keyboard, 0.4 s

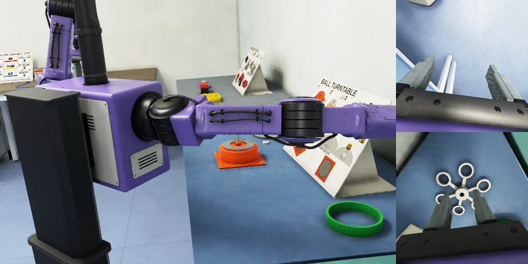R 522 486 848, 0 100 0, -47 0 -88, 40. L -462 227 1553, 0 100 0, -79 0 62, 94. Base. Camera 1385, -2 30 96, 100 7 0

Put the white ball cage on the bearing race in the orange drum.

R> f17
